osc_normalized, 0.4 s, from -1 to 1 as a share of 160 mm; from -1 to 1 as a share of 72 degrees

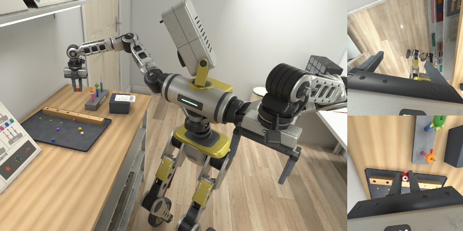R 157 -676 131, 0 0 -100, -70 72 0, 19. L 385 348 374, 0 0 -100, 0 -100 0, 110. Base. Camera 859 404 742, -72 -46 -52, -58 81 10

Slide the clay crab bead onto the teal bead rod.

[-0.538, -0.110, 0.146, -0.005, 0.001, -0.095, 0.71, 0.000, 0.000, 0.000, 0.000, 0.000, 0.000, -1.00, 0.000, 0.000, 0.000]
